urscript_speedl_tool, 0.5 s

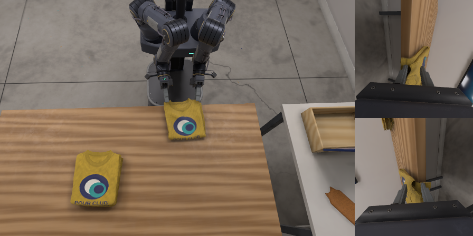R 8 1072 526, 16 34 -93, -2 94 34, 36. L 173 1069 537, -5 34 -94, 2 -94 -35, 33. Base. Camera 1892, 6 93 37, 100 -6 0

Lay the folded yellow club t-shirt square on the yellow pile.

speedl(in_tool([0.002, -0.033, 0.020, 0.00, 0.00, 0.00]), a=5) # right
rq_move(171) # right
speedl(in_tool([0.003, 0.028, 0.020, -0.02, 0.00, -0.01]), a=5) # left
rq_move(178) # left
set_base([0.000, 0.000, 0.000])
